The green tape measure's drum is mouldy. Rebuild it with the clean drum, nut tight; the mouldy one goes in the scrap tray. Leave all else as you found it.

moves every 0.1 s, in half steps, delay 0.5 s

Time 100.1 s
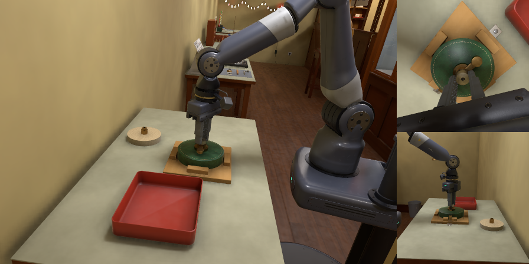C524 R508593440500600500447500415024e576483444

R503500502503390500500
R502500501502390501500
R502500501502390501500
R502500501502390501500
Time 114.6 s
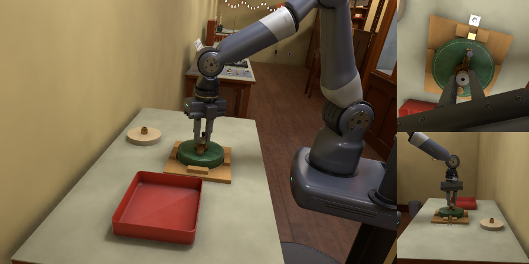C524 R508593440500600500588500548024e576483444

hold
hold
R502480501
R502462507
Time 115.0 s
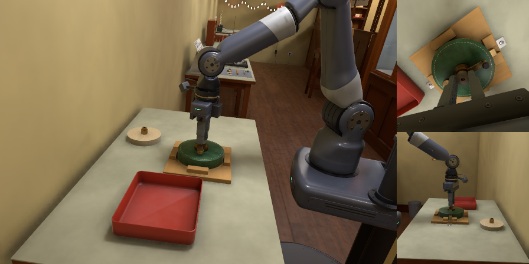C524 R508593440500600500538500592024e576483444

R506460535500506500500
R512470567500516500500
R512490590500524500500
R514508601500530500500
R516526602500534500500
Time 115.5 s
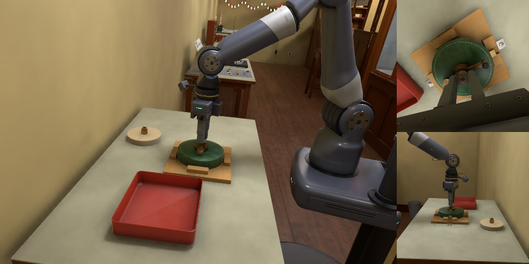C524 R508591440500600500536500593024e577483445

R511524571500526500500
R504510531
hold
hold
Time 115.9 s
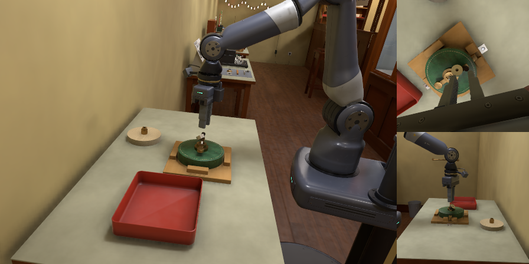C524 R510584453500600500546501589018e582481449

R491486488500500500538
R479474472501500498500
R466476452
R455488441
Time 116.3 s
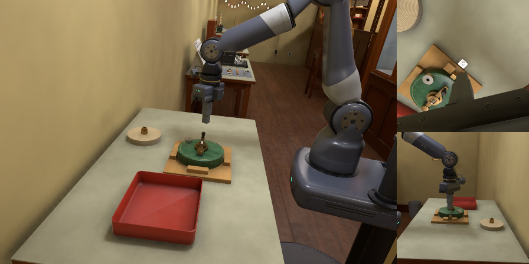C524 R512589468500600499561501579000e580482454

R455500443
R465508453
R479514469
R488518483
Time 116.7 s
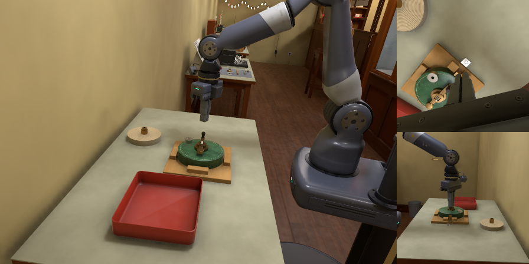C524 R510586465500600500561500579007e580482453

R495510494
R501502498
hold
hold
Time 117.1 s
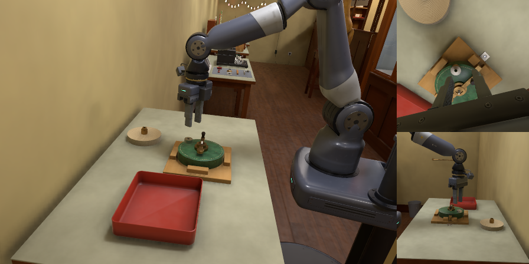C524 R500585453501600500561499579038e573485449

R500514503
R500530503
R502538501
R502534501500500503500
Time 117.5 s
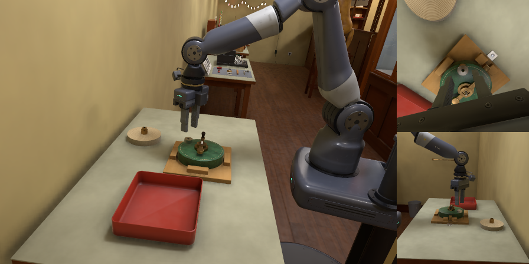C524 R498588450501600500561500579038e571486448

R502528501
R502520501
R502510501
hold
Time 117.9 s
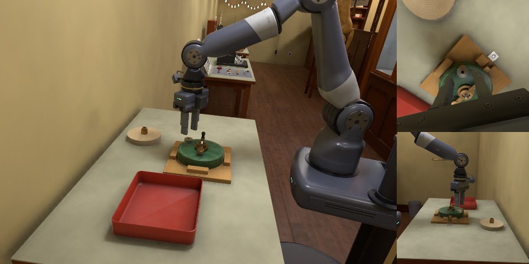C524 R498591450501600500561500579038e569487448

hold
R503500500500500500462
hold
hold
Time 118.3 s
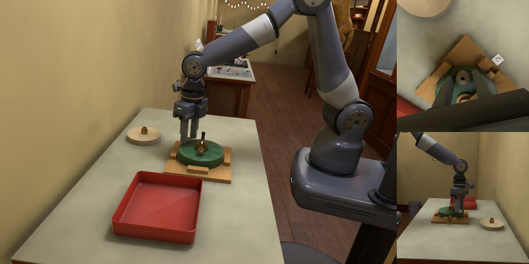C524 R498598451500600500561500579038e567488448

R502498501
hold
hold
hold
hold
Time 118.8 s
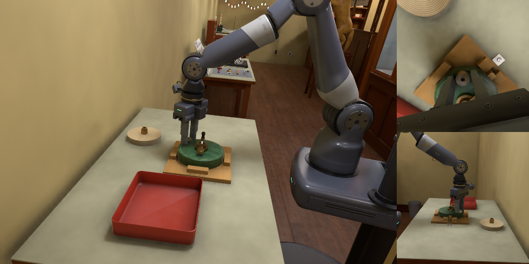C524 R499598450500600500561500579028e566489448

R502478501
R502458501
R502448501
R505448506498502499500
R517460530498508499500
R529478557500516500500
R538508579500524500500
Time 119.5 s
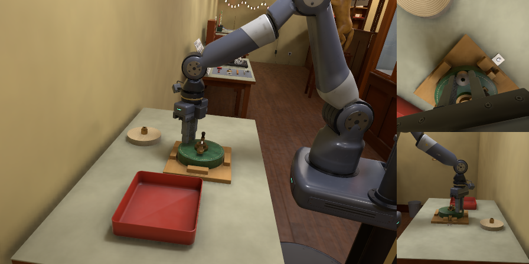C524 R498597450500600500561500579025e567488448

R544532588500530500500
R542548584500532500500
R537552573503532500500
R530554560503532500500
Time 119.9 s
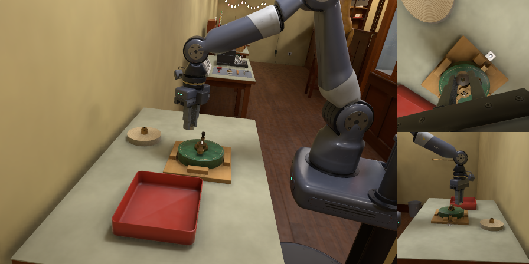C524 R500587453500600500563500577025e573485449

R524554548500530500500
R516548532500526500500
R513544520500522500500
R506534509
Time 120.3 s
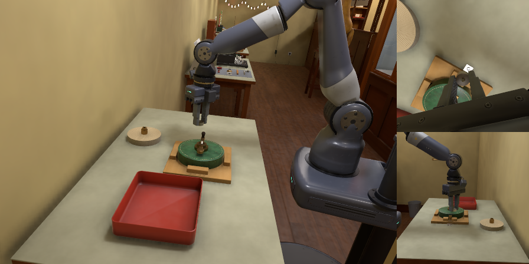C524 R508592471500600499578501562025e575484456

R503526502500504500500
R503514500
hold
hold
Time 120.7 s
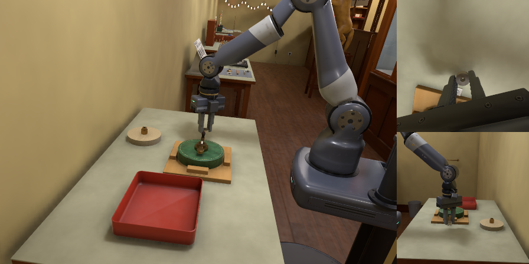C524 R513604481500600499590500543025e571487462

R502498501
hold
hold
hold
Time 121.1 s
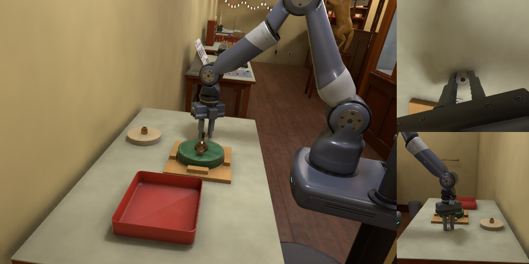C524 R514610482500600500592500538025e568489463

R501500498500500500511
hold
hold
R502498501
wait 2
R503478500500500500510
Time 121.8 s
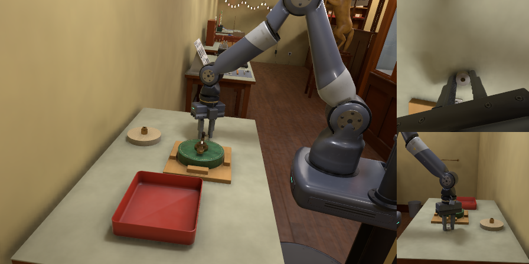C524 R514610482500600500592500538033e568489463

R501456496
R499434482500508500500
R496420462500518500500
R493424440500524500500
R491438423500530500500
R490454410500532500500
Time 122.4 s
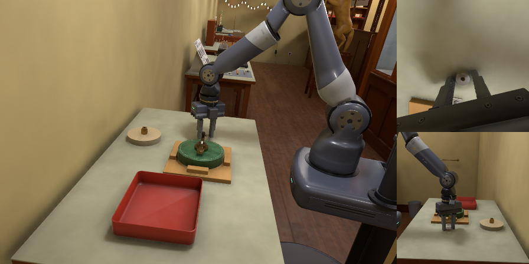C524 R514608482500600500592500538039e569488463

R488466403498532499500
R488480403497532500500
R488492406499530502500
R491510418498526499500
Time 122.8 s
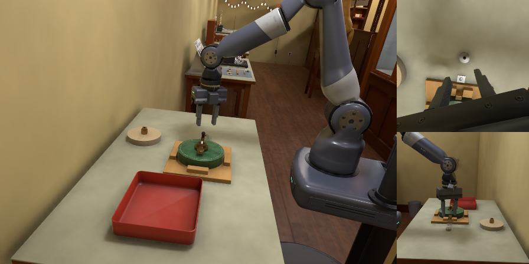C524 R513593474500600500596500527046e578483457

R494526438498520499500
R495538466
R500544490499504502500
R502538501
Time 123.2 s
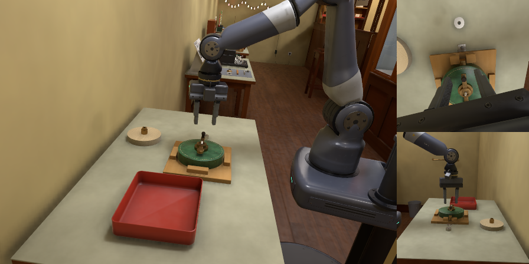C524 R510585454500600500600500503046e582481449

R500526503
R502512501
hold
R502500501
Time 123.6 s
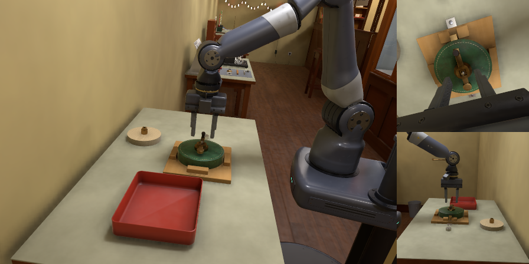C524 R508590440500600500599500489046e577483444

hold
hold
hold
R502498501500500500460
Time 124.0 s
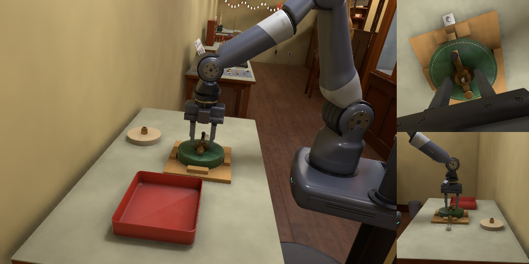C524 R508596440500600500599500488046e574484444

R502498501500500500460
R502498501500500500460
R502500501500500500466
hold
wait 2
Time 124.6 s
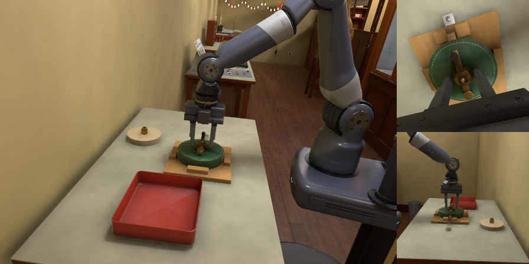C524 R508596440500600500599500488043e574484444

hold
R502480501
R502462504
R497454518
R488458536
R479472564
R471490588
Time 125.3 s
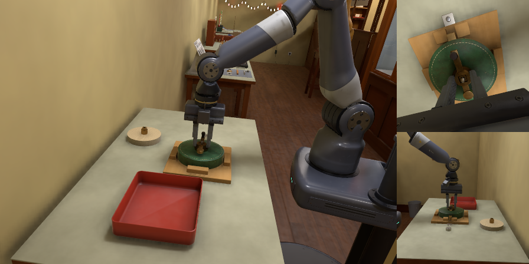C524 R508596440500600500599500488029e574484444

R465506599
R464516601
R466524597
R469532594
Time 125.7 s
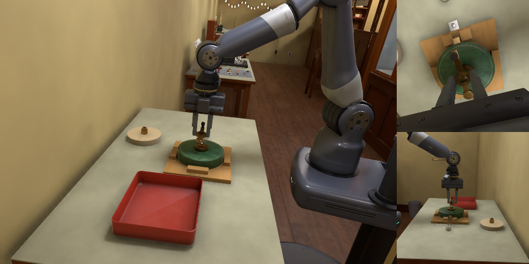C524 R507588444500600500599500488029e578483446

R470538585
R473542575
R481544558
R486546545
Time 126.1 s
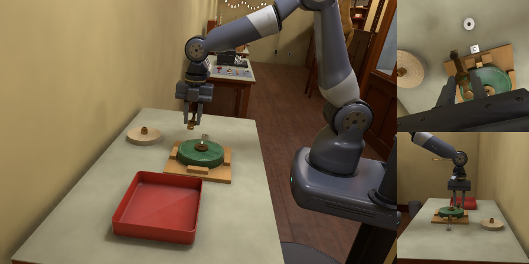C524 R500588464500600499599500488029e571486453

R491542528
R495540516
R500532507
R502524501
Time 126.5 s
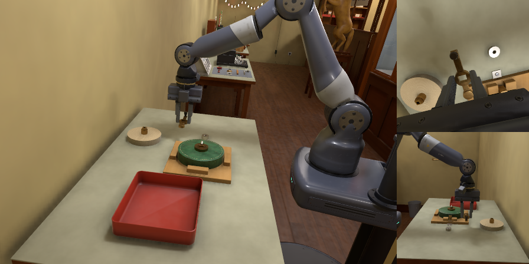C524 R493597483500600499599500488029e562493463

R503510500
R503502500
hold
hold
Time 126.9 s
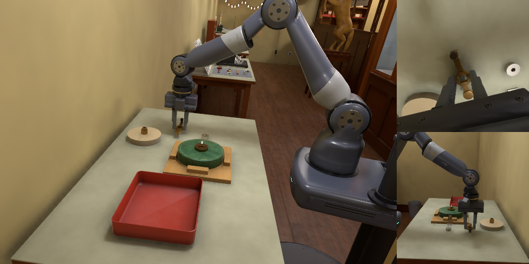C524 R490607490500600500599500488029e556499467

R502498501
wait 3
R503498500500500500511
hold
hold
